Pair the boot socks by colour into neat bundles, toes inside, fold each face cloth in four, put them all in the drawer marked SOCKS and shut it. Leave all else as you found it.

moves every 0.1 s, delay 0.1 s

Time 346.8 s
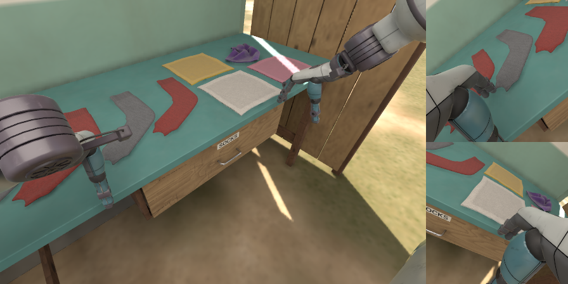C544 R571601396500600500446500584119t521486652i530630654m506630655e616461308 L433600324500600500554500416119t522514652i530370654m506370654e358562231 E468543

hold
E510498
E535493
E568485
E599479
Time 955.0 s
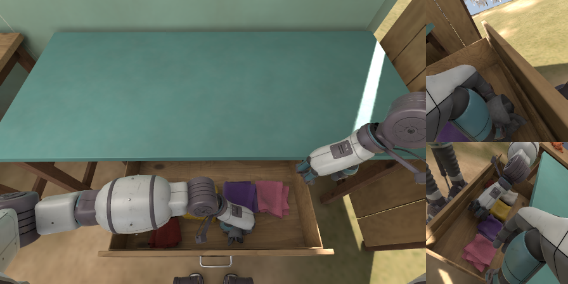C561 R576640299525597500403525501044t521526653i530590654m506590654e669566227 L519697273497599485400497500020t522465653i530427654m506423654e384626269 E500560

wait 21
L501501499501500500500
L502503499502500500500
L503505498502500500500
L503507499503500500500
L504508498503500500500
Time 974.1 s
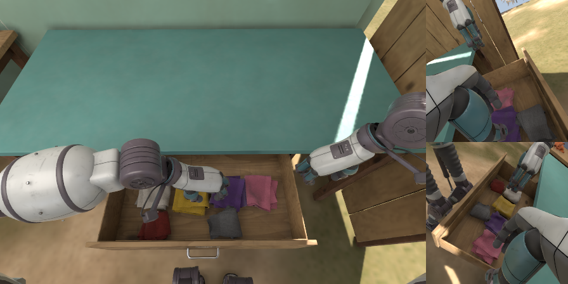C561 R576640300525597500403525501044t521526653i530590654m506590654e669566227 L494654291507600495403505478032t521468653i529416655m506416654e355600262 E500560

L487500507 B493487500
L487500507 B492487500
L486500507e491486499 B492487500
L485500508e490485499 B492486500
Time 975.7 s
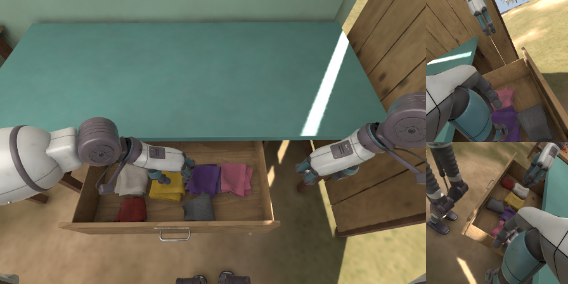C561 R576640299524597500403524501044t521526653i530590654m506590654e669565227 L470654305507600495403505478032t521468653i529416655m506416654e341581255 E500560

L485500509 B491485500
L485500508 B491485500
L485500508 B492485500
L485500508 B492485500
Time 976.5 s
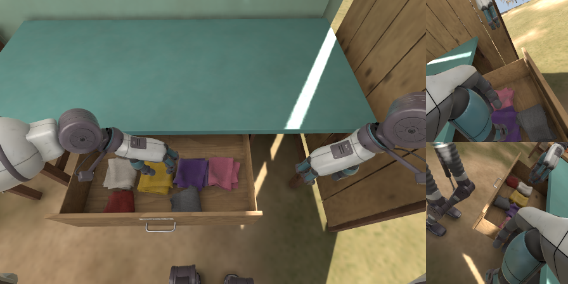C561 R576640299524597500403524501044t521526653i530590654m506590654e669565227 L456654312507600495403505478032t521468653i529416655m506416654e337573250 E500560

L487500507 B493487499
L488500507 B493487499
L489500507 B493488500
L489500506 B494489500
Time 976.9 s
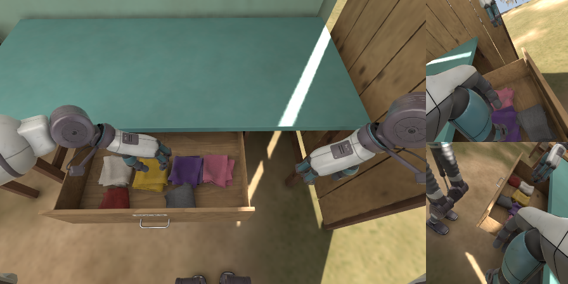C561 R576640299524597500403524501044t521526653i530590654m506590654e669565227 L451654315506600495403505478032t521468653i529416655m506416654e336570248 E500560

L489500506 B494490500
L489501506 B495490500
L490501506 B495491500
L491500505e498493499 B495491500
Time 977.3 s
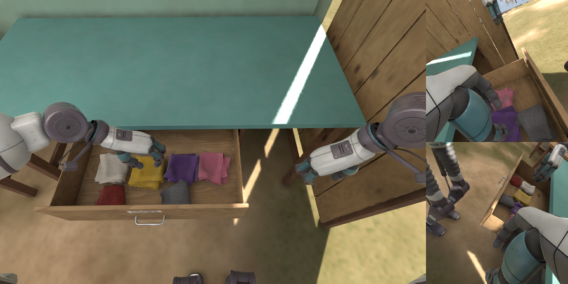C561 R576640299525597500403525501044t521526653i530590654m506590654e669565227 L446654317507600495403505478032t521468653i529416655m506416654e335569248 E500560

L492500504 B495492500
L492500504 B496492500
L493501503 B497493500
L494500504 B497494500
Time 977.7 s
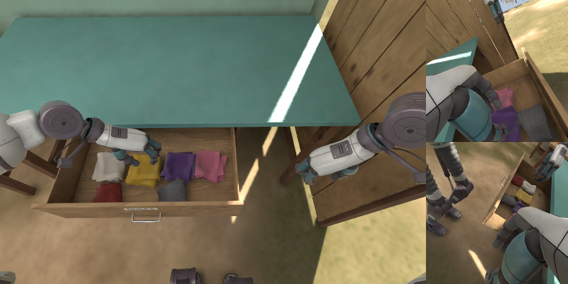C561 R576640300524597500403524501044t521526653i530590654m506590654e669566227 L443654319506600495403505478032t521468653i529416655m506416654e334567248 E500560

L495500503 B497495500
L496500502 B497496500
L496500502 B498496500
L497500502 B498497500
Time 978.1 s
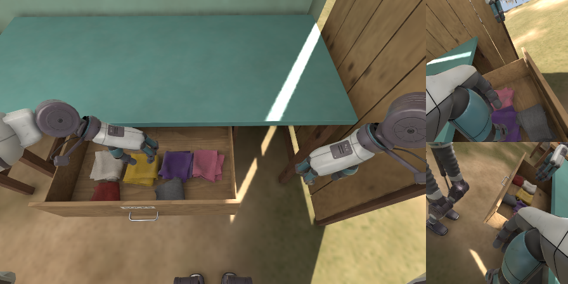C561 R576640300524597500403524501044t521526653i530590654m506590654e668566227 L441654320506600495403505478032t521468653i529416655m506416654e334567247 E500560

L498500502
L499500501 B499499500
hold
hold
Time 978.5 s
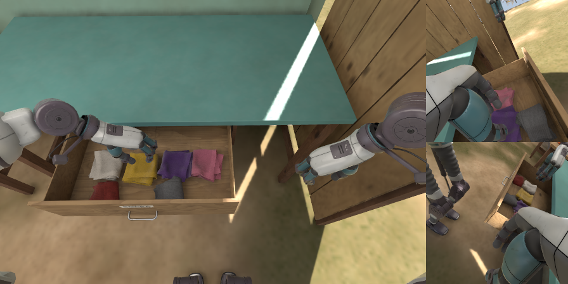C561 R576640300524597500403524501044t521526653i530590654m506590654e669566227 L440654321506600495403505478032t521468653i529416655m506416654e334567247 E500560

hold
hold
Le501504498
Le501508495
Le502511494
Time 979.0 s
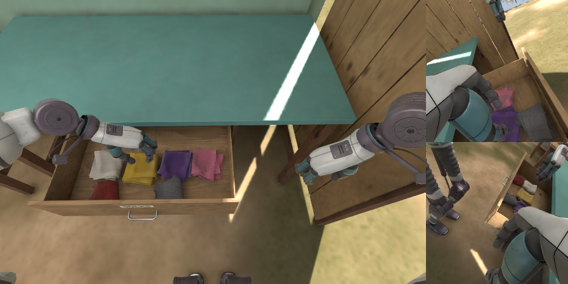C561 R576640300524597500403524501044t521526653i530590654m506590654e669566227 L440654321506600495403505478032t521468653i529416655m506416654e334568246 E500560

Le502512494
Le502512494
Le502512493
Le503513493
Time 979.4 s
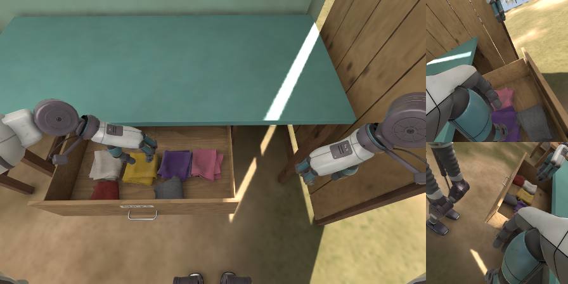C561 R576640299524597500403524501044t521526653i530590654m506590654e669566227 L440654321506600495403505478032t521468653i529416655m506416654e335572244 E500560

Le503514493
Le504514494
Le504514493
Le505516492
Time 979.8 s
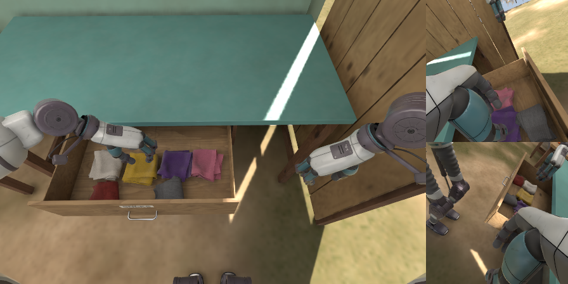C561 R576640300524597500403524501044t521526653i530590654m506590654e669566227 L440654321506600495403505478032t521468653i529416655m506416654e336579240 E500560

Le506518491
Le506517491
L500500500e507518492
Le507520491
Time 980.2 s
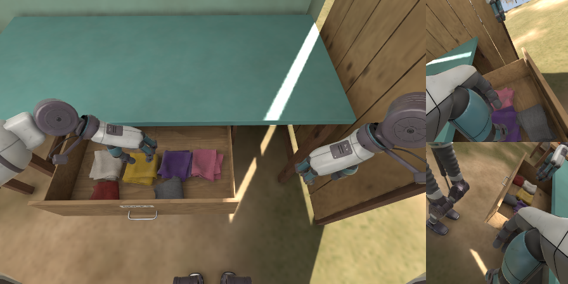C561 R576640300524597500403524501044t521526653i530590654m506590654e669566227 L440654321507600495403505478032t521468653i529416655m506416654e338585238 E500560

Le509521491
Le510522491
Le511522491
L499501499501498500500e507515490
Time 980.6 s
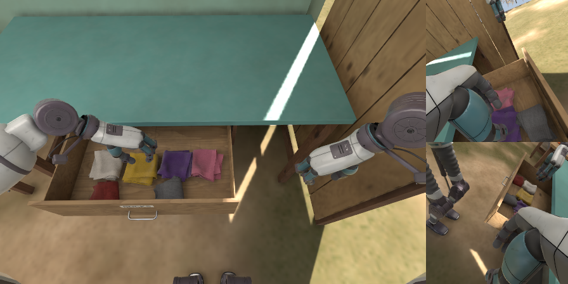C561 R576640300524597500403524501044t521526653i530590654m506590654e669566227 L440654321507600495403505478032t521468653i529416655m506416654e342593234 E500560

L498499499502496499500
L497500497503494497500
L495499495504491495500
L495501492504489494500
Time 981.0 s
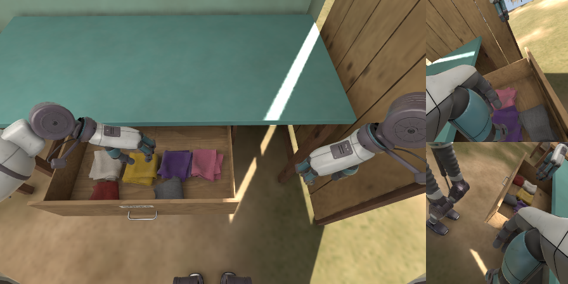C561 R576640299524597500403524501044t521526653i530590654m506590654e669565227 L439654320510599498404509472032t521468653i529416655m506416654e341594225 E500560

L495501491505488494500
L495501490505488495500
L495500490505488495500
L495500489505488494500
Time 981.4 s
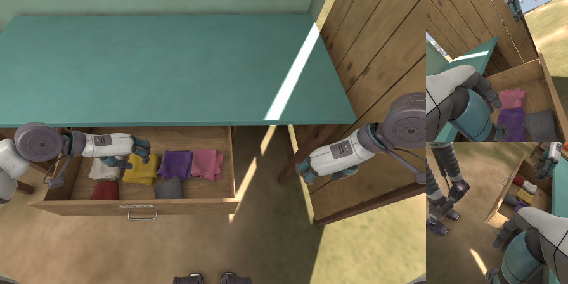C561 R576640300524597500403524501044t521526653i530590654m506590654e669565227 L437654317517598506411518458032t521468653i529416655m506416654e338588216 E500560

L494501488505488494500
L495501487505489495500
L495501486505489495500
L495501485505489495500
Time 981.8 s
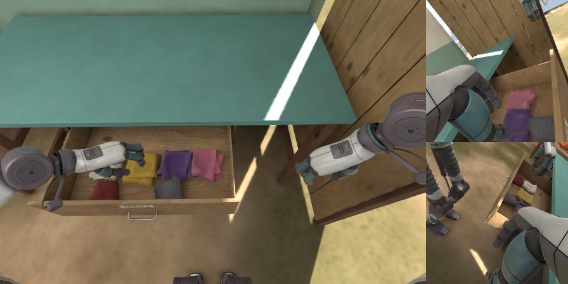C561 R576640299524597500403524501044t521526653i530590654m506590654e669565227 L436654313523596517421528445032t521468653i529416655m506416654e336581204 E500560

L495501485505488495500
L495501485505488495500
L496501484505488494500e519509455
L496501483505489495500e519505456
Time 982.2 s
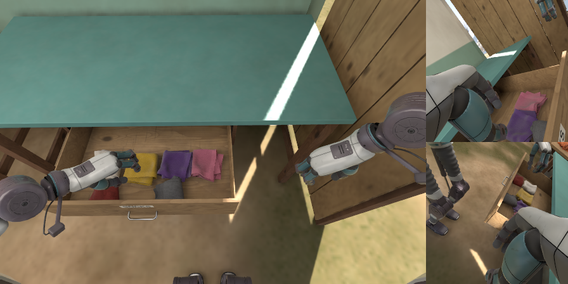C561 R576640299524597500403524501044t521526653i530590654m506590654e669565227 L433654306527592529436540434032t521468653i529416655m506416654e343584181 E500560

L495501482506489496500
L495502480507489496500
L495503476508489496500
L495502474508489496500
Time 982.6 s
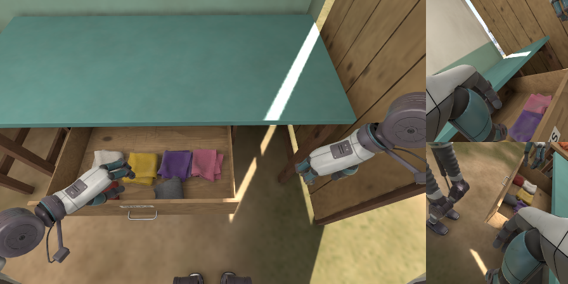C561 R576640300524597500403524501044t521526653i530590654m506590654e669566227 L431654299528587542450550429032t521468653i529416655m506416654e351583163 E500560

L495503473507489497500
L495504472507490497500
L496504471508490496500e501478486
L496504473508489496500e505485485
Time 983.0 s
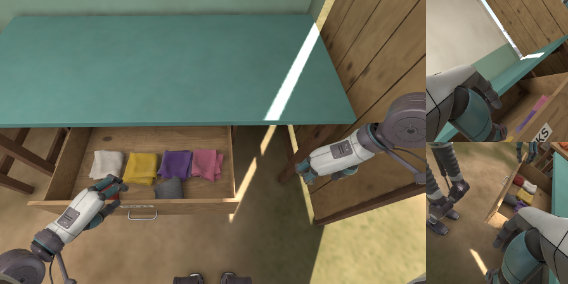C561 R576640300524597500403524501044t521526653i530590654m506590654e668566227 L429655287525580555464560429032t521468653i529416655m506416654e353573154 E500560

L497505475507489496500
L498506477507489496500
L500507480508490497500
L501512483509491497500
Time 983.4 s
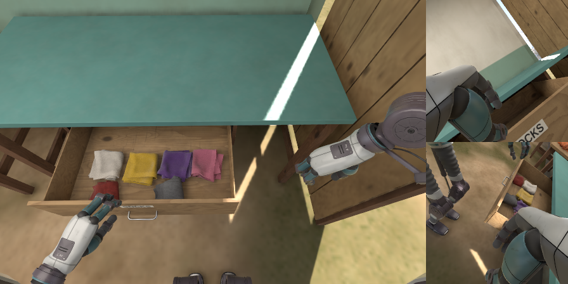C561 R576640299524597500403524501044t521526653i530590654m506590654e669565227 L428656277519571567480570431032t521468653i529416655m506416654e359573145 E500560

L501520485510492498500
L502529487511492498500
L504535489511492498500
L505537492511493498500
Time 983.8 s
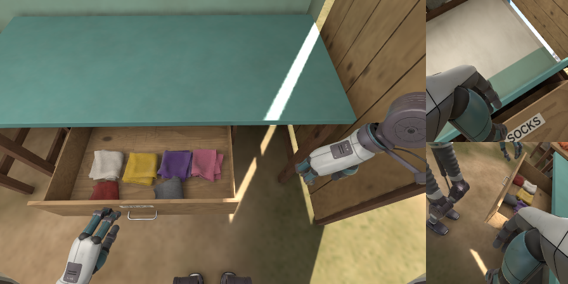C561 R576640299524597500403524501044t521526653i530590654m506590654e669566227 L428665271512559580491581442032t521468653i529416655m506416654e369585141 E500560

L506537495510494499500e526542505
L507538498509495499500
L509539500508495499500
L510537500507495500500
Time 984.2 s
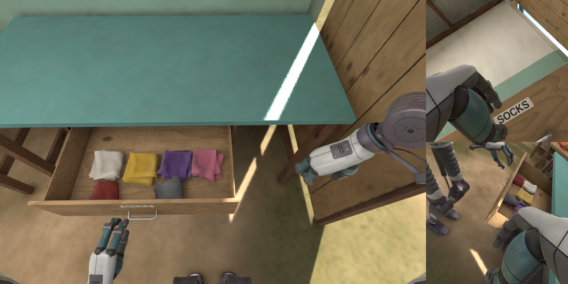C561 R576640300524597500403524501044t521526653i530590654m506590654e669566227 L430679270506547588496588453032t521468653i529416655m506416654e378599143 E500560

L511532500506496500500
L509525500505497500500
L505518500503498500500
L503511500
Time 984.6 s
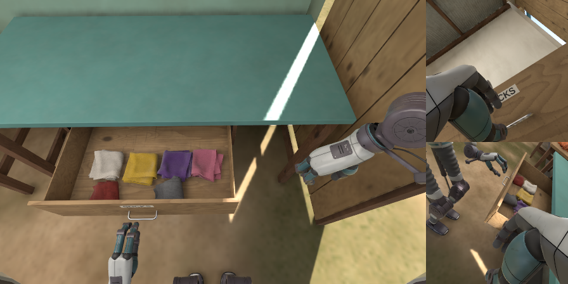C561 R576640300524597500403524501044t521526653i530590654m506590654e668566227 L434693270500537593499593463032t521468653i529416655m506416654e392616147 E500560

L501504500
L500500500500500500500
hold
hold
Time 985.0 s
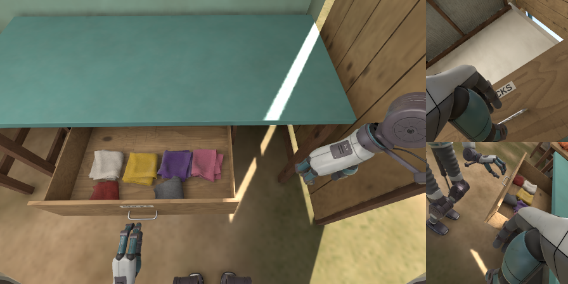C561 R576640300525597500403525501044t521526653i530590654m506590654e669566227 L435695270500536593500593464032t521468653i529416655m506416654e393617147 E500560

L500501502
L500502504
L501504507
L502505510
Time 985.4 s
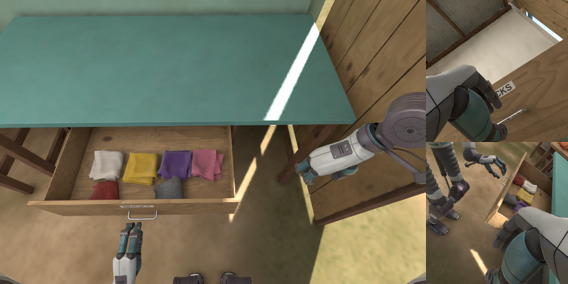C561 R576640300525597500403525501044t521526653i530590654m506590654e669566227 L435695271500536593500593464032t521468653i529416655m506416654e393618148 E500560

L502505513
L502504514
L501503513
L501502511e499505507
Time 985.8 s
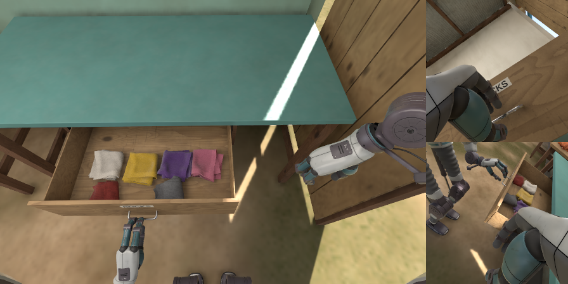C561 R576640300525597500403525501044t521526653i530590654m506590654e669566227 L436697277500536593500593464032t521468653i529416655m506416654e395621151 E500560

L501501508e498503505
L500501505
L500500503
hold
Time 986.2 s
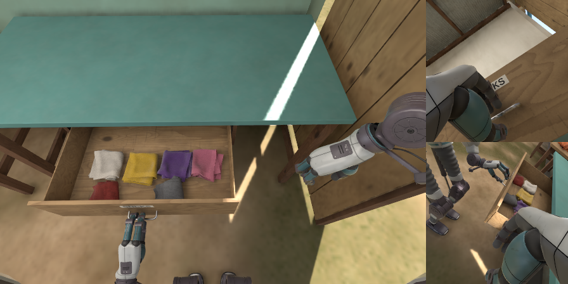C561 R576640299525597500403525501044t521526653i530590654m506590654e669566227 L436698280500536593500593464032t521468653i529416655m506416654e394622153 E500560

hold
Lt500499500i500501500
Lt500496500i500504500m500504500
Lt500495500i500505500m500505500
Li500505500m500505500
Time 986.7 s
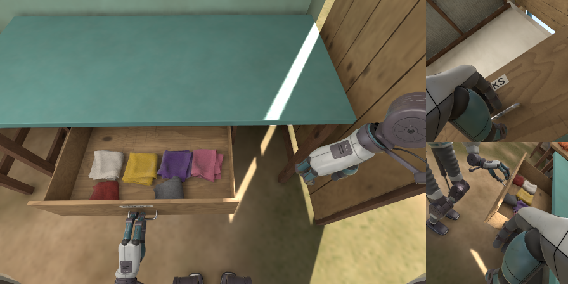C561 R576640300525597500403525501044t521526653i530590654m506590654e669566227 L436697280500536593500593464026t521465653i529419655m506419654e394622153 E500560

Lt500496500i500505500m500505500
Lt500496500i500505500m500505500
Lt500496500i500505500m500505500
Lt500496500i500505500m500505500
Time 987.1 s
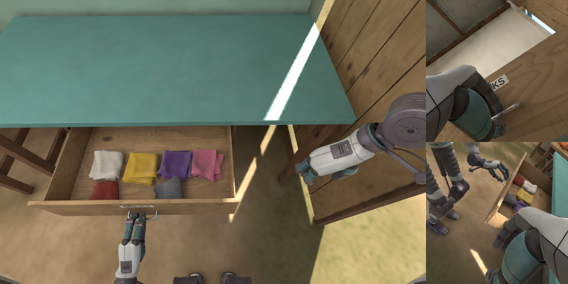C561 R576640300525597500403525501044t521526653i530590654m506590654e669566227 L436697280500536593500593464015t522460653i529425655m506425655e394622153 E500560

Lt500496500i500505500m500505500
Lt500496500i500506500m500505500
Lt500496500i500506500m500502500
Lt500496500i500500499m500500499
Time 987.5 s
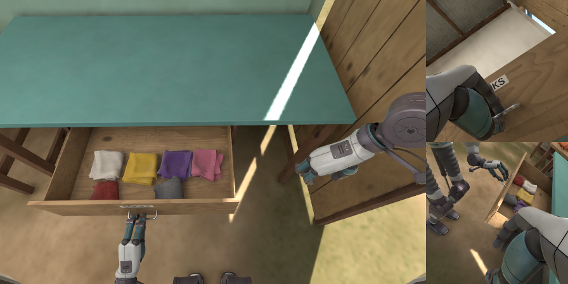C561 R576640300525597500403525501044t521526653i530590654m506590654e669566227 L436697280500536593500593464006t522456653i529430655m506429655e394622153 E500560

Lt500498500
Lt500492497i500509497m500504498
Lt502482493i500518495m500509497
Lt503472488i499524491m500513495
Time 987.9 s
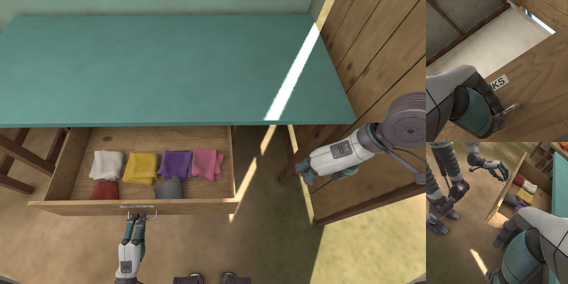C561 R576640300525597500403524501044t521526653i530590654m506590654e669566227 L436697280500536593500593464003t522454653i530431655m506430654e394622153 E500560

Lt503471488i499523490
hold
hold
hold
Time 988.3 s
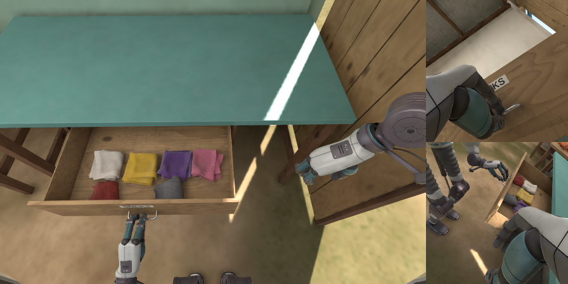C561 R576640300525597500403525501044t521526653i530590654m506590654e669566227 L436697280500536593500593464002t522454653i532432655m505431654e394622153 E500560

hold
L501501499499500500500
L501501501
L500501503
L500501506
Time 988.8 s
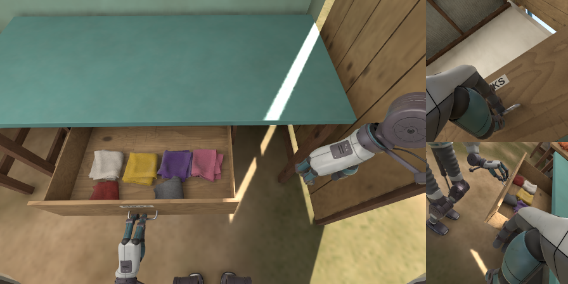C561 R576640300524597500403524501044t521526653i530590654m506590654e669566227 L436697280500537593500593463002t522454653i532432655m505431654e394622153 E500560

L500501509
L500501514
L501499515
L501497516t504474489
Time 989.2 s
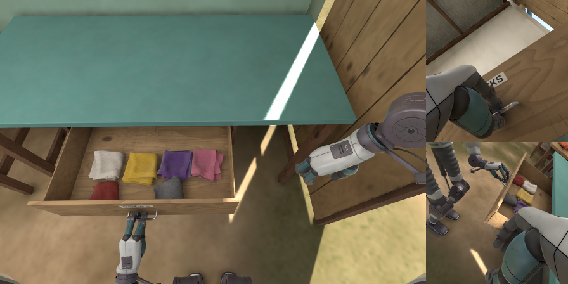C561 R576640299525597500403525501044t521526653i530590654m506590654e669566227 L436698284500537593500593463000t520450652i531441652m506440650e395624155 E500560

L500497522i498513494
L499498530i498512495
L500498534
L501498534t505472488i496508497
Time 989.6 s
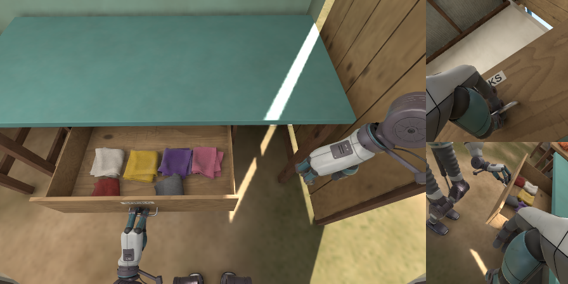C561 R576640300525597500403525501044t521526653i530590654m506590654e669566228 L436698291500537593500593463000t520451652i533445650m506441650e396627159 E500560

L500498532i497509496m500502500
L499498532
L499498532i497510495
L500498533t506471488
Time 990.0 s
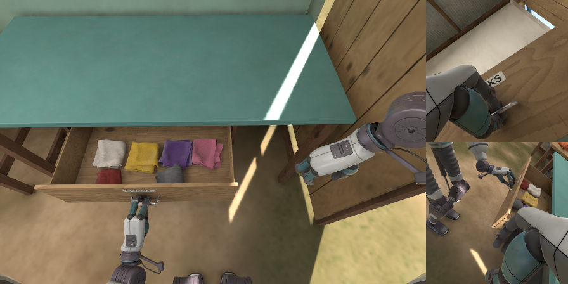C561 R576640300525597500403525501044t521526653i530590654m506590654e669566228 L436698301501537593500593463000t519451652i532445651m506441650e397631165 E500560

L499498533m501502499
L498498533i501511495
L498498532
L499499532
